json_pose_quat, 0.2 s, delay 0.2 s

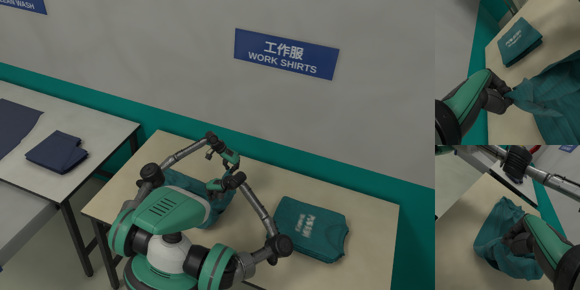R 434 -8 994, 0 9 -100, 14 99 8, 0, tips 12 48 122, 21 43 123, 3 53 128, -12 47 121, -28 49 109. L 648 -17 994, 10 0 -99, -12 99 -1, 0, tips 15 -36 123, 21 -49 125, 5 -44 124, -12 -47 122, -28 -49 109. Base. Camera -638 -510 2336, 70 31 -65, 42 -91 2
{"right": {"position": [0.434, -0.008, 0.994], "rotation": [0.004, -0.068, -0.997, -0.043], "gripper": 0.000, "thumb": [0.012, 0.048, 0.122], "index": [0.021, 0.043, 0.123], "middle": [0.003, 0.053, 0.128], "ring": [-0.012, 0.047, 0.121], "little": [-0.028, 0.049, 0.109]}, "left": {"position": [0.648, -0.017, 0.994], "rotation": [0.052, -0.061, 0.997, -0.002], "gripper": 0.000, "thumb": [0.015, -0.036, 0.123], "index": [0.021, -0.049, 0.125], "middle": [0.005, -0.044, 0.124], "ring": [-0.012, -0.047, 0.122], "little": [-0.028, -0.049, 0.109]}, "base": [0.000, 0.000, 0.000]}

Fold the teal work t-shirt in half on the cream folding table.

{"right": {"position": [0.436, 0.031, 1.031], "rotation": [0.003, -0.069, -0.997, -0.044], "thumb": [0.021, 0.082, 0.100], "index": [0.018, 0.024, 0.112], "middle": [0.005, 0.035, 0.118], "little": [-0.028, 0.050, 0.109]}, "left": {"position": [0.654, 0.023, 1.031], "rotation": [0.059, -0.054, 0.997, -0.002], "thumb": [0.021, -0.073, 0.102], "index": [0.018, -0.025, 0.113], "middle": [0.005, -0.035, 0.118], "little": [-0.028, -0.048, 0.109]}}
